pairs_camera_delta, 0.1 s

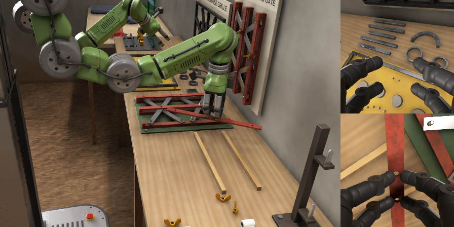R 141 3 1097, -4 89 46, 33 -42 84, 5, tips 18 -10 145, 18 11 146, -18 11 146, -18 -12 146. L -41 -345 1528, 44 31 84, 54 66 -52, 36, tips 18 26 147, 18 -26 147, -18 -26 147, -18 26 146. Base. Camera 1447, 5 -88 -46

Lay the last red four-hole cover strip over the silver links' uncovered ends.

R: position x=-24 y=-10 z=+19 rotation rx=+0.7 ry=-8.7 rz=-3.8 grip=-5 thumb thumb_x=+0 thumb_y=+21 thumb_z=-12 index index_x=+0 index_y=-32 index_z=-21 middle middle_x=+0 middle_y=-32 middle_z=-21 ring ring_x=+0 ring_y=+35 ring_z=-22 | L: position x=+0 y=+0 z=+0 grip=+1 index index_x=+0 index_y=+0 index_z=+0 middle middle_x=+0 middle_y=+0 middle_z=+0 ring ring_x=+0 ring_y=-1 ring_z=+0 | base forward=+0 left=+0 turn_left=+0.0
